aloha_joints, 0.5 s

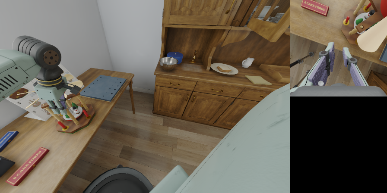R joints -68 112 68 114 78 105 72, 660 97 267, 16 25 -95, 87 -50 2, 20. Torso joints 601. Base. Head -35 43. Camera 224 -47 596, 60 -42 -68, -57 -82 0
[-1.191, 1.950, 1.192, 1.983, 1.364, 1.829, 1.249, 0.17, 0.601, 0.000, 0.000, 0.000, -0.605, 0.751]

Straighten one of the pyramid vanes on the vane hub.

[-1.057, 1.978, 1.248, 1.468, 1.273, 1.920, 1.286, 0.17, 0.601, 0.000, 0.000, 0.000, -0.605, 0.751]
